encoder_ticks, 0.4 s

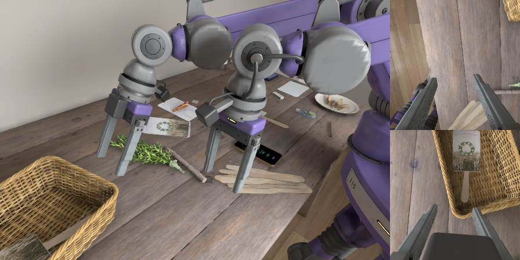R joints -11 45 100 12 65 -34, 697 15 201, 30 27 -92, 67 -74 0, 60. L joints -15 17 112 -5 83 -122, 479 64 218, 5 5 -100, 68 -73 0, 61. Torso joints 321. Camera 590 439 576, -10 -82 -56, -99 5 10
1920,2556,3185,2186,2787,1656,60,1881,2240,3318,1990,2991,662,61,321

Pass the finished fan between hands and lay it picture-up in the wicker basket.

done
